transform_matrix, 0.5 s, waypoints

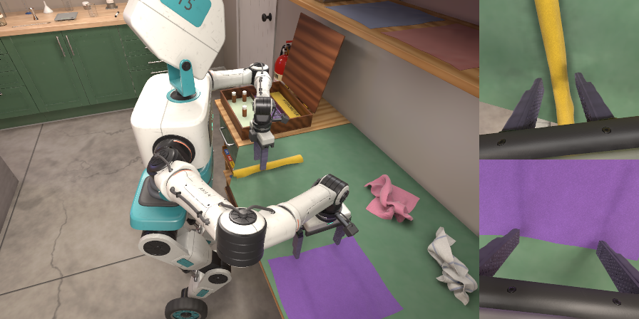R 459 -311 32, 2 1 -100, -96 -28 -2, 128. L 320 72 44, 0 1 -100, 29 -96 -1, 52. Base. Camera 215 -790 812, 2 75 -66, 100 -4 -1
right matrix: 0.285 -0.958 0.020 0.459 -0.959 -0.285 0.013 -0.311 -0.007 -0.022 -1.000 0.032; gripper: 0.128
left matrix: 0.957 0.292 -0.004 0.320 0.292 -0.957 0.007 0.072 -0.002 -0.008 -1.000 0.044; gripper: 0.052
base: 0.000 0.000 0.000

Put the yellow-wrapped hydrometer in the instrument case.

left matrix: 0.956 0.292 -0.003 0.319 0.292 -0.956 0.005 0.071 -0.002 -0.005 -1.000 0.015
